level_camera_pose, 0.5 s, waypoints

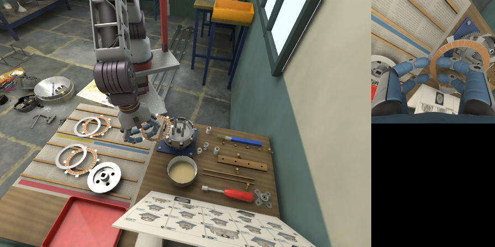R -119 513 364, 13 99 4, 88 -13 45, 13, tips 19 -14 130, 18 14 130, -18 15 131, -18 -16 131. Camera 626, 4 77 64, 100 -5 0
R470628341513599504588487545013t500500500i500500500m500500500r500500500

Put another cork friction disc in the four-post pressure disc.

R491630348516599503579485559000t500501499i500497499m500495498r500506497
